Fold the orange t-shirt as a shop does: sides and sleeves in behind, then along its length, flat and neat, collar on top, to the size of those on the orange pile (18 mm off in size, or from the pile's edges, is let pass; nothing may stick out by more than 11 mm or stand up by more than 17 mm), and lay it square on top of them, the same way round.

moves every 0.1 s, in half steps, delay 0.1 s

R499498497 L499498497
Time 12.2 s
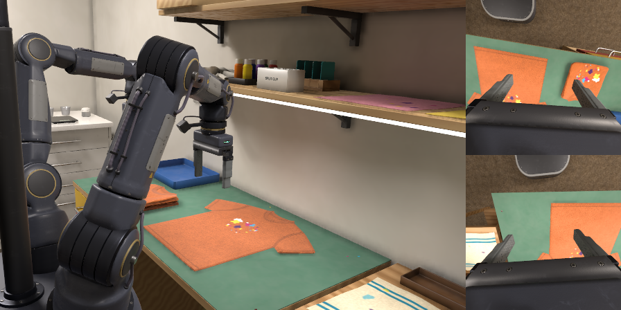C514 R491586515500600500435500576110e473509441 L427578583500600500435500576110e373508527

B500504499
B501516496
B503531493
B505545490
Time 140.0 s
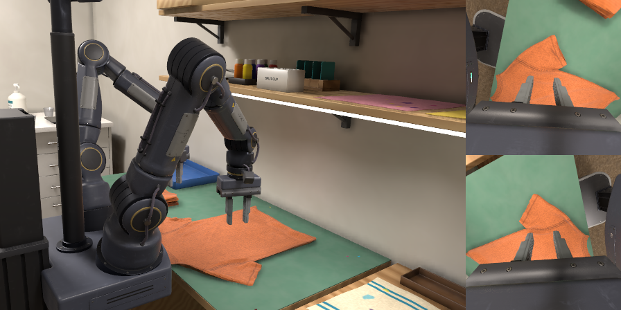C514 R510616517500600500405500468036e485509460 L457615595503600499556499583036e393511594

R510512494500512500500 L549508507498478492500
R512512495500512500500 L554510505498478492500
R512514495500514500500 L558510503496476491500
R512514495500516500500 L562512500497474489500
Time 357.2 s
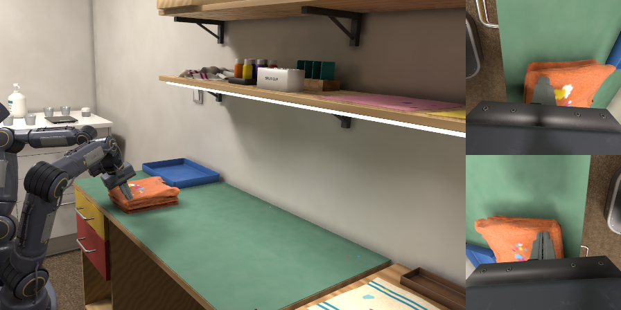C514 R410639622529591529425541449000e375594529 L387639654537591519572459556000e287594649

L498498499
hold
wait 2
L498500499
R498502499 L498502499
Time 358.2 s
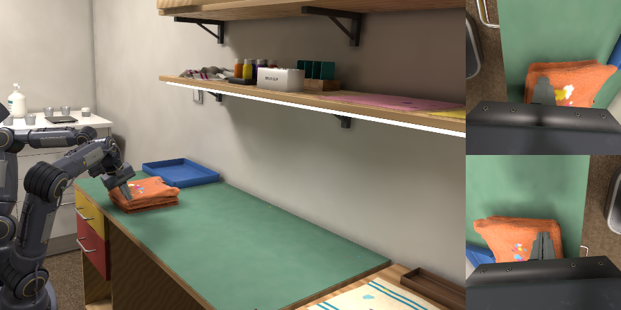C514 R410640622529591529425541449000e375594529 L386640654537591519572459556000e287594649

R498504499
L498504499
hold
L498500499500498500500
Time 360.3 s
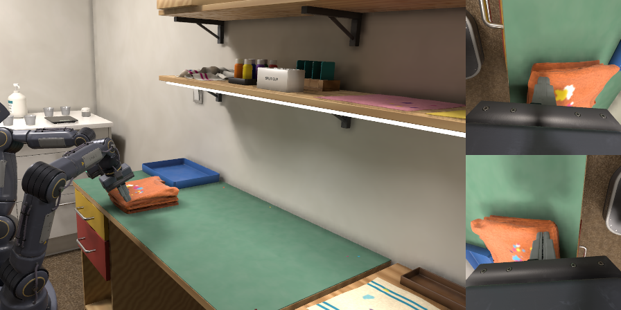C514 R409641621529591530425541448000e375594528 L385641653537591519571459557000e286594649

L495500497
R497500498
hold
L498498499
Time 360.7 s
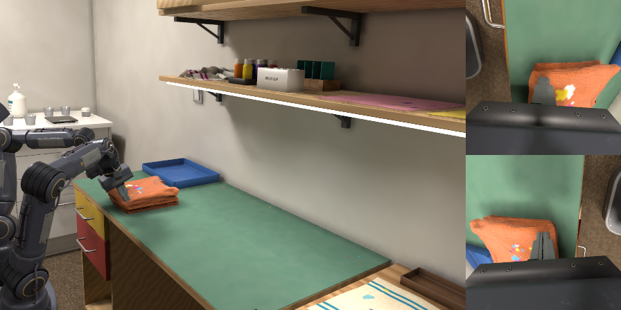C514 R408641621529591530425541448000e374594527 L385641653537591519571459557000e285594648

hold
R498498499
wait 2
R498496499 L499496497
R498492499 L499492497
R498486499 L498488499
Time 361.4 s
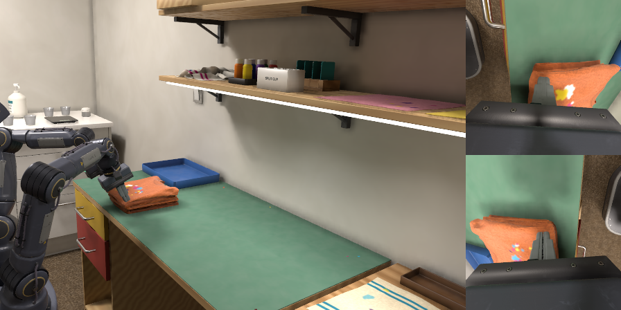C514 R408640621529591530425541448000e374594527 L385640653537591519571459557000e285594648

R498480499 L498482499
R498474499 L498474499501500503500
R500470500497502501506 L501470498501502503506
R500468500 L500468500
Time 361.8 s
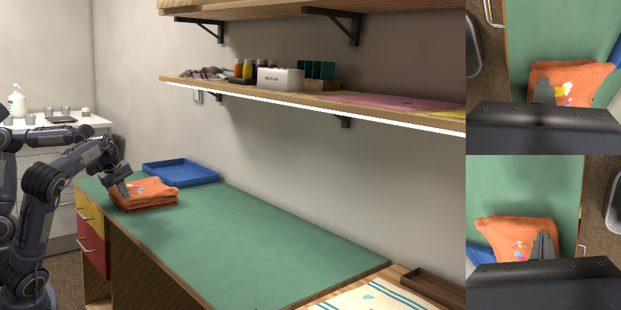C514 R408636621529591529425541448000e375594529 L385636653536591519572460557000e287594649

R500466500500500500516 L499466502500500500516
R503462499 L503462504
R508462502501500498521 L506462506500500500515
R510462506 L509462509
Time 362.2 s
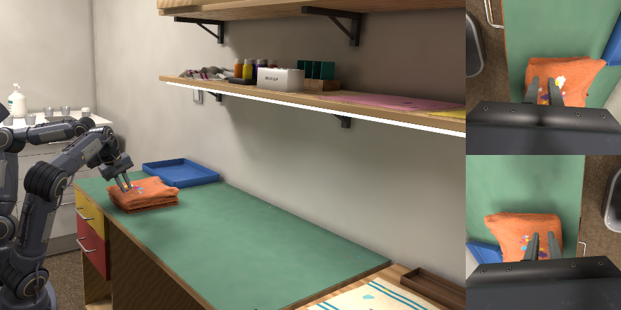C514 R409629621529591529425540448016e375594530 L385629653536591519572460556016e288594649

R514460508500500500513 L509460512501500498513
R518460508 L513462514
R520462509500500500513 L515462515500500500512
R518466508 L515466515500500500500
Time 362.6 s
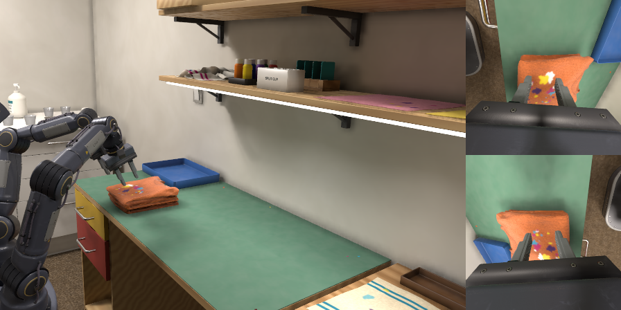C514 R412620623529591529425540448049e378594536 L388620656536591519572460556049e295594650

R517468510501500498511 L514466517501500498512
R519468511502500497500 L516468516502500497500
R521468512503500495511 L518468517505500496511
R522468514 L520470518
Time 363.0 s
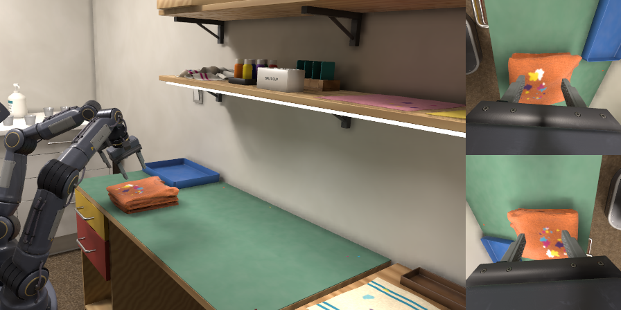C514 R416614625530591529425541448066e380595540 L391614659537591519572459556067e299595650

R523470515502502497512 L520470518502498497512
R525472516505500496500 L521472519503498495500
R526472515505500496510 L523472520505500496510
R525474516503500495500 L523474520502500497500
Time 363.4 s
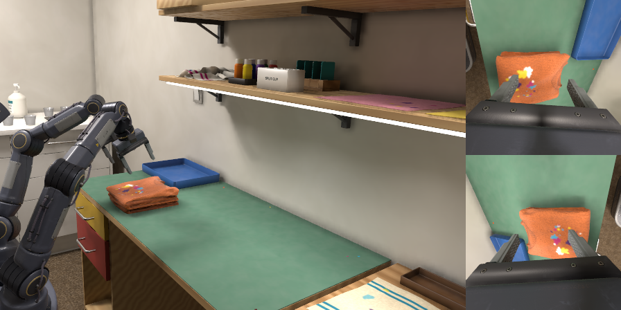C514 R422607629532589532426545449096e382596548 L396607664539589522570455555097e308596649

R526476519502502497507 L525476521502500497507
R523480515502500497500 L521480519502500497500
R521484512502500497503 L519484515504500497500
R512488507 L511488509
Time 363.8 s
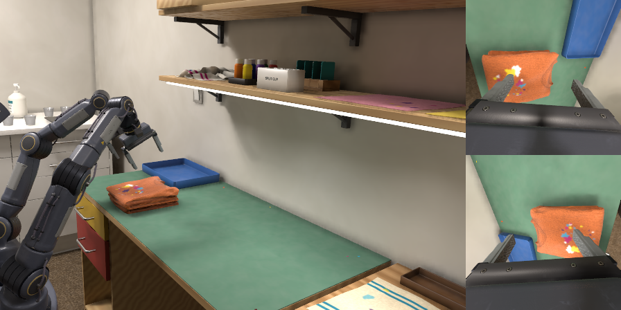C514 R428603632535588533427547450110e384598556 L402603668541588523569453555108e316599648

R506492506501500498500 L506492506501500498500
hold
R500498500
hold
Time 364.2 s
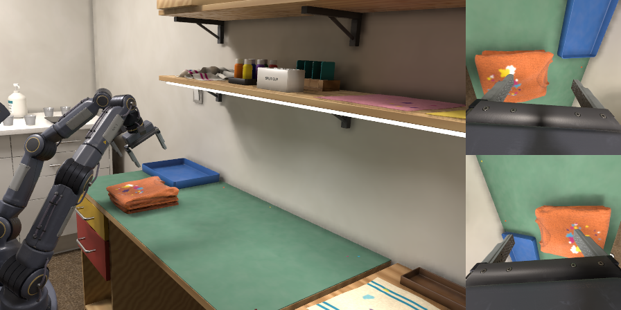C514 R429602634535588533427548451110e384599558 L403602670542588524569452554108e318599648

hold
R503500499500500500497 L499500502
R504502500500500500488 L502502505500500500490
R512508500 L503506511
R516510500500500500475 L506508515500500500477
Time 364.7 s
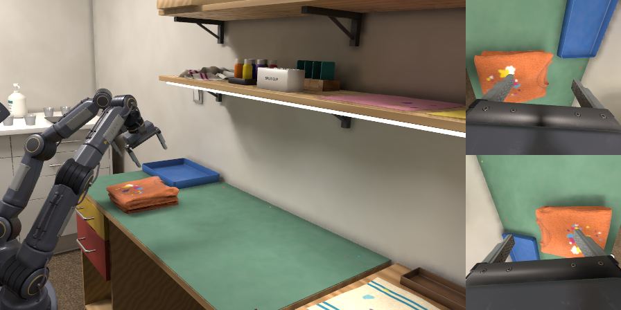C514 R430602634535588533427548451110e384599558 L403602670542588524569452554108e318599648

R522512498 L507512520
R525516500499500502485 L508516523499500502462
R527520501 L507520525
R530522501497500501484 L509522525499500502472
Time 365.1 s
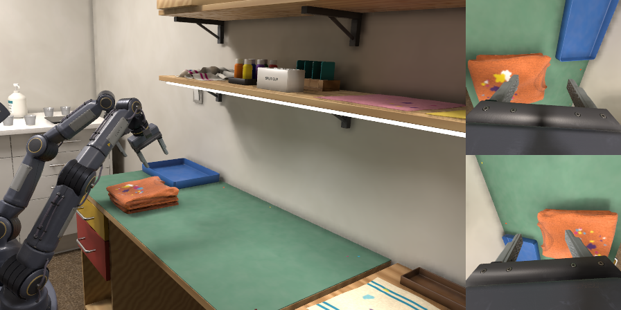C514 R435605634535588533427547450071e386600559 L405605675541588523569453554082e319600650

R525522500 L507522525
R525524500499500502484 L509524525500500500484
R522524501 L508524523501500503500
R522524501500500500483 L507524520501500503484
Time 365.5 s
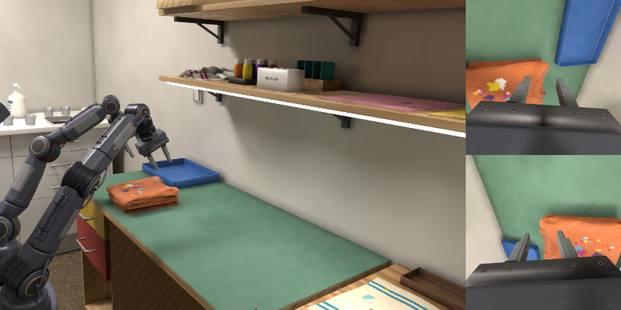C514 R442611634534589532427546450040e390602559 L407611681540589523570454555040e320602653

R520526502498500499500 L506526517
R517526503497500501483 L506526517500500500484
R515528502 L508526514499500502500
R514528503499500502489 L508528511499500502489
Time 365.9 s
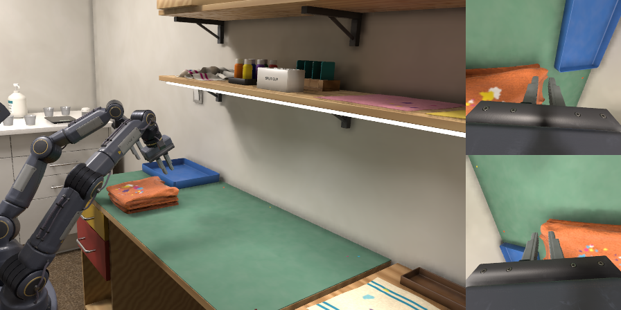C514 R445616635533589530427545449011e391603559 L409616685539589523570455555011e320603655

R511528504 L507528508
R509528505 L505528507
R507528504 L506530506
R505532503 L504530505
